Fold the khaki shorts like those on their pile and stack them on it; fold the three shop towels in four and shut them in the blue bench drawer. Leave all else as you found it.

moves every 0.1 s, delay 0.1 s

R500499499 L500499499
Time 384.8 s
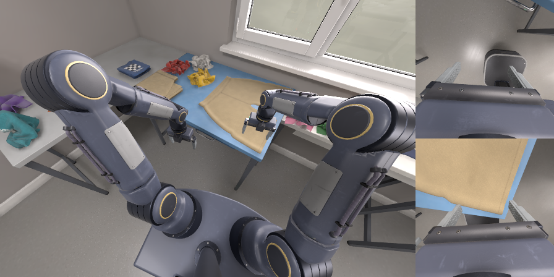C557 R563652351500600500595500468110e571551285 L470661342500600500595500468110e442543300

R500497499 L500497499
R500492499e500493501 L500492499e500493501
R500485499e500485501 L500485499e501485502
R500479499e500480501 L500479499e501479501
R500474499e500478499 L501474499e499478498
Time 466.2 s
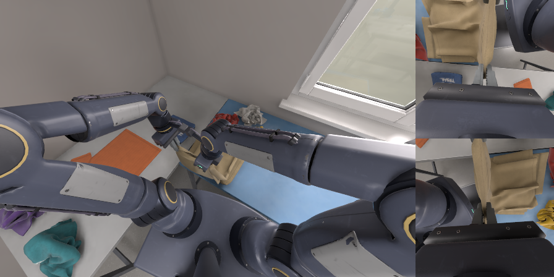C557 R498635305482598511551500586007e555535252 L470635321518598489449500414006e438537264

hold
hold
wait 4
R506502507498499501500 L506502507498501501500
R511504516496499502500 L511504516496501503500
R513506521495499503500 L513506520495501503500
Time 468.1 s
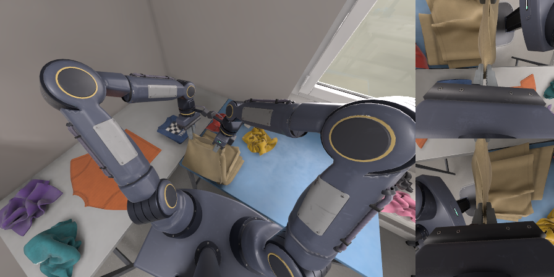C557 R512646328470595490545524586007e559545277 L484646344505595469446477419006e432553313

R510513515495499503500 L510512515495501503500
R510513514495499503500 L510513515495501503500e509522529
R510514513495499503500 L509514514496501503500
R509514513496499503500 L509514513496501503500
R509515513496499503500 L509514513496501503500
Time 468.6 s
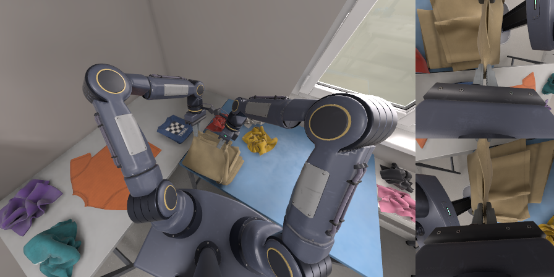C557 R517654336465592481542534584007e562553289 L489654352499592461446467423006e438564327

R509514512495499502500 L509514513496502503500
R509515513495499502500 L508515513496502503500
R508514512496498503500 L508515512496501503500
R508514511496499503500 L508514511496501502500
R508514511496499502500 L508513511496501502500
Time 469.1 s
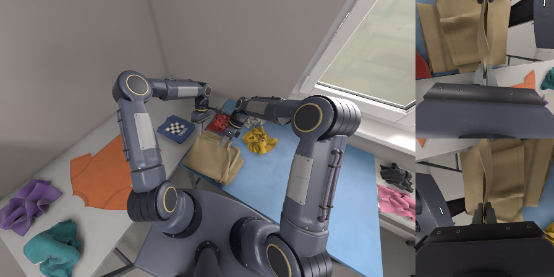C557 R521662343461588472538543582007e564564299 L493662359494588453446458427006e446575338

R507513511497499502500 L506512510496501503500
R507512510497499502500 L507513510497501503500
R508512510497499502500 L507512510497501502500
R507512510497499502500 L506511510497501502500
R506512509497499502500 L506511510497501502500
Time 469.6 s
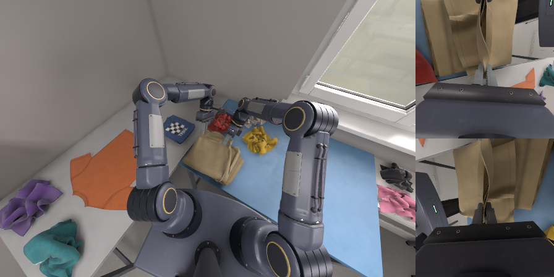C557 R524668348459585467535548580007e565572305 L496668365490585448447451431006e452583343

R506511508497500502500 L507511509497501502500
R507511508497500502500 L506511508497501502500
R507511509497499502500 L506511508497501502500
R505510508497499502500 L505511508
R505510508497499502500 L505511508498500502500
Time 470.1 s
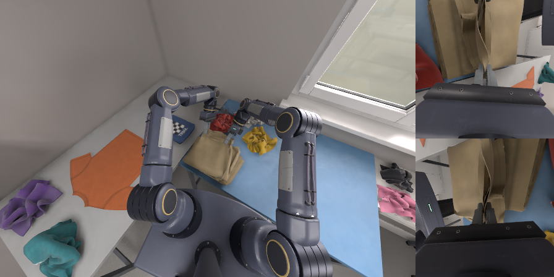C557 R528675354456581460532555577007e566586312 L500675371486581443448445435006e462596348

R505510507497499501500 L505510507497501502500
R505510507498499501500 L506510507497501501500
R505510506498500502500 L505510507498501501500
R505510506498500502500 L505510506498501502500
R504509505498500501500 L504508505
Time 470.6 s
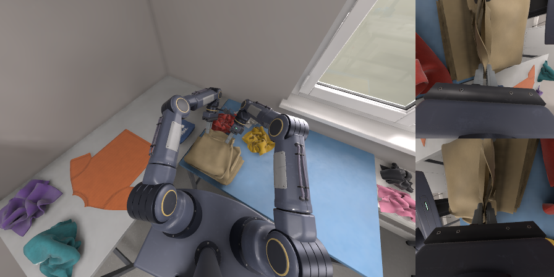C557 R530681358455578457530559575007e566595315 L502681375484578440448441438006e469605349

R502505503 L502505502499500501500
R501501500
hold
L500499499
hold
hold
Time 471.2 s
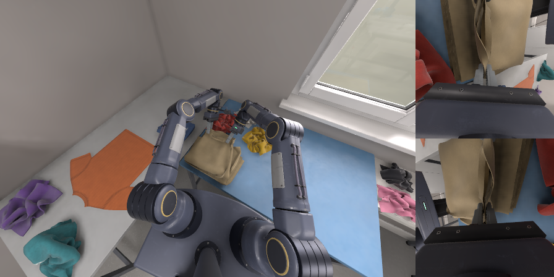C557 R531683360454577456530560574007e566601316 L503683376483577439449440439006e474610349

R501503499500499500500 L500502499
R501506499 L500505499
R501506500 L500506499
R501503500500500500505 L500504500500500500504
hold
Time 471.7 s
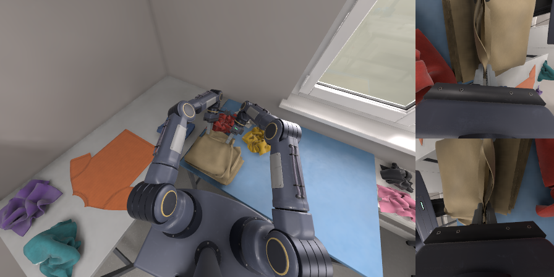C557 R531685360455577455529560574007e565603317 L503685376483577439449440439006e475613349

R500500499500500500511 L501499499501500500513
R500499499501500500500 L501499499501500499500
R501498499502501499521 L500498499501500499518
L500498499502500499500
R500498500502500499500 L501498500503499499500
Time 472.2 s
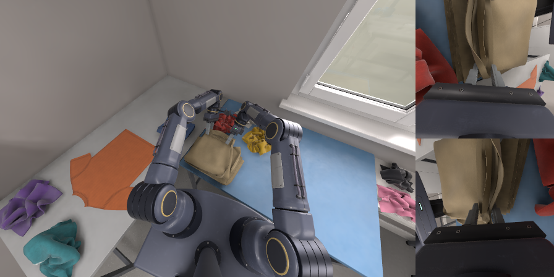C557 R531685360455578457530559575028e566601316 L503685377484578440448441438028e474611349

R502498502503500498500 L502498502503499498500
R504498505505501497500 L504497504504499497500
R506498509507502497500 L506497508506499496500
R507497511508502496500 L507497511508498496500
R508497512508502495500 L508498512509498495500
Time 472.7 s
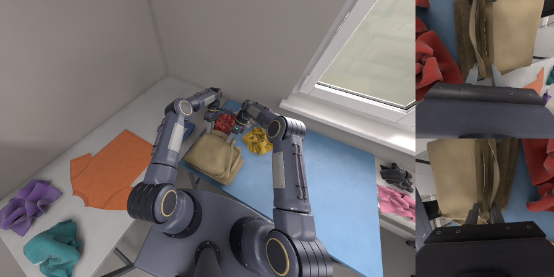C557 R533684364459584466535550580028e566597315 L506684381490584447447451431028e471608349

R508497513509502495500 L508498512509498495500
R508498512509502495500 L507497512509498495500
R508498512509502495500 L507498512509497495500
R507498510508502495500 L507498511509497495500
R507498510509502495500e494489497 L507498510508498495500
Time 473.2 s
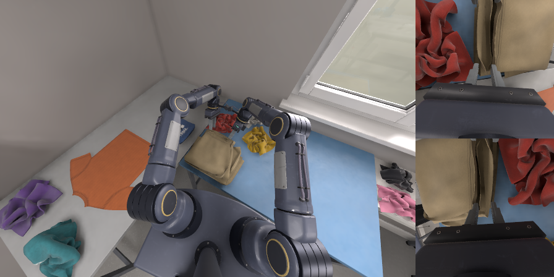C557 R537684371465591479541535584028e566592314 L509683387499592460446466423028e469604349

R505497508509503495500 L506496508509498495500
R504496505509503495504 L504496505509498495504
R503492502509502495500 L501492502509498495500
R501487499508502495508 L499487500508498495508
R501479497508502495500 L498479499508498495500e478479493
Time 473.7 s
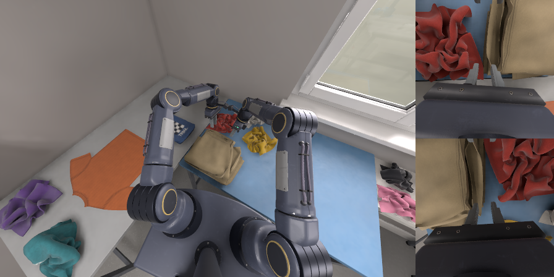C557 R539680374474597497548515587036e563581310 L511680391510597477447485417031e460594347

R501472496508502495504 L498472498508498495509
R501466495508502495500 L497466496508498495500
R500466494507501496500 L496465496507498496500
R500477495504501497500 L497477497504499497500
L499493498501500499500
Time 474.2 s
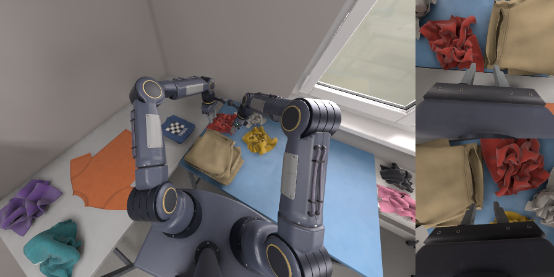C557 R540665372482598510551500586040e560566301 L510665390518598490449500414040e450580341

R500500499500500500500 L500500499
R500500499
hold
R501499496 L500498498500499500504
R504503483 L499495495501494501500
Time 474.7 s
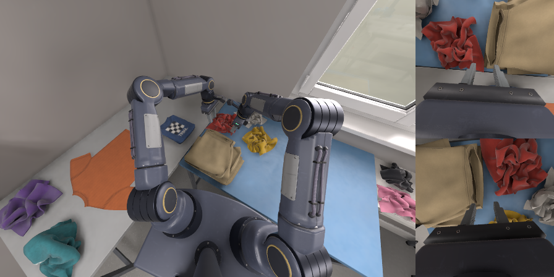C557 R540665372482598510551500586040e560565300 L509665390518598489449500414040e450580341

R508507469501500501500 L498491491502489502508
R510508461 L498488488502487503500
R510508460501500501500 L498488488501486503505
R510508462500500502500 L498489488501486503500
R510509461500500502500 L498489488501486503504
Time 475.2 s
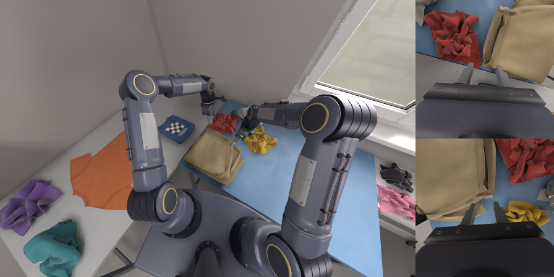C557 R544669355480597512551500586040e565558294 L508661385515599495469500405052e449573337

R510508462 L498489489500486503500
R510509460501500501500 L498488488500486504504
R510509461 L497489488500486504500
R509508464500500501500 L498490489500487503500
R505504476 L498493493500492502500
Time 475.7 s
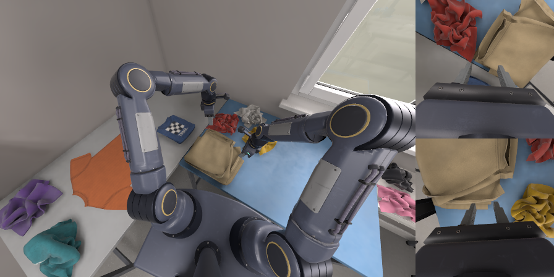C557 R549675335478597513551500586040e573553286 L507655380510600499495500400060e450564331

R502501492
R500500499500500500500
L499500499500500500500
hold
hold
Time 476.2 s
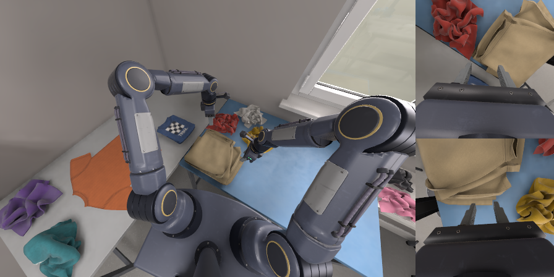C557 R550675331478597513551500586040e575552284 L507654379509600500499500400060e451562329

hold
R500500500 L500499500
hold
hold
L500500499
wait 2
R494503510498500497500 L500499499
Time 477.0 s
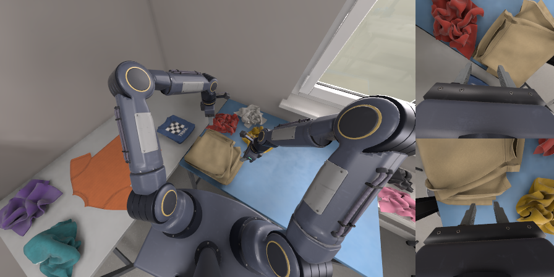C557 R550675332478597513551500586040e575552284 L506654379509600500499500400060e451562329

R489507520497500494503
R486509523497500494500e466511522
R489509520497500495500
R492509514498500496500
R495510509499500497500
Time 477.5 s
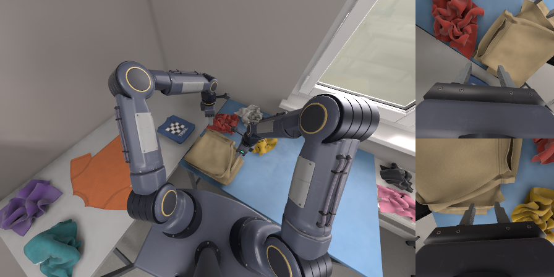C557 R544681342487599507551501586043e561558294 L507654379509600500499500400060e451562329

R497511504
R499513501
R500514500
R500514499
R500512499
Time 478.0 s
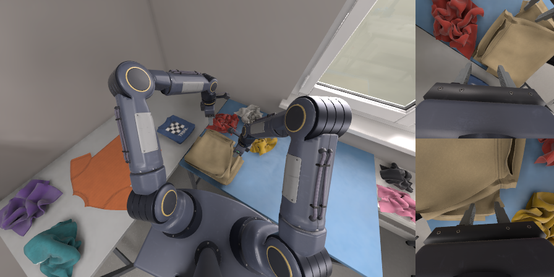C557 R543688343488599507551500586043e559563298 L507654379509600500499500400060e451562329

R500509498
R502505497
R504503496
R508503494
R511504492
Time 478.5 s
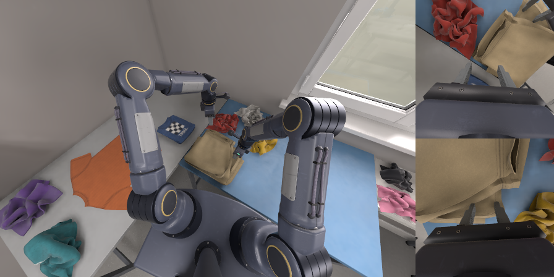C557 R545690343487599507551500586043e561564300 L507654379509600500499500400060e451562329

R514504490
R517504488
R518504487
R517505487
R515505487
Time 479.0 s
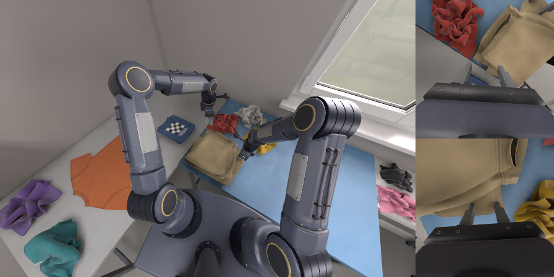C557 R551691338487599508551500586043e567563298 L507655379509600500499500400060e451562329

R514504488499500499506
R513501488499501498500
R511495489499503498511
R508485491500505498500
R506475492499507497516
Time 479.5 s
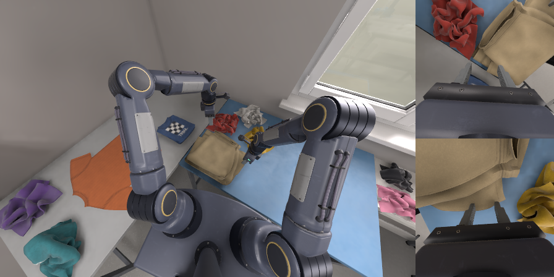C557 R557688333489599507555501583054e568560294 L506654379509600500499500400060e450562329

R504470492498509497500
R503470493498510497500
R502481496
R501493498
hold
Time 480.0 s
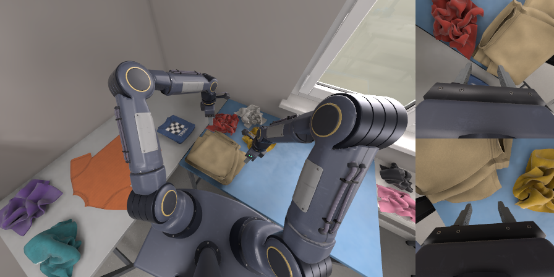C557 R558677331493600506565500576060e564552287 L507654379509600500499500400060e451562329

hold
R503498495500507500500 L499500497499492501500
R506496492499514499500 L498500495499484501500
R507495492499515499500e489496495 L498501494498482501500
R507495492499515499503e490496495 L498502495498483501497
